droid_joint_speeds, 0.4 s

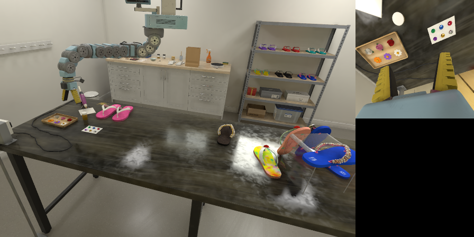R joints -5 31 -24 1 5 -30 -7, 633 479 1073, 3 11 -99, -88 48 3, 92. Torso joints 345. Base. Camera 61 1698 1589, -9 -88 -46, -100 8 4

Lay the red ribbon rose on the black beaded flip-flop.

[0.10, -0.01, 0.12, -0.01, -0.03, 0.02, -0.50, 0.00, 0.000, 0.000, 0.000, 0.000]
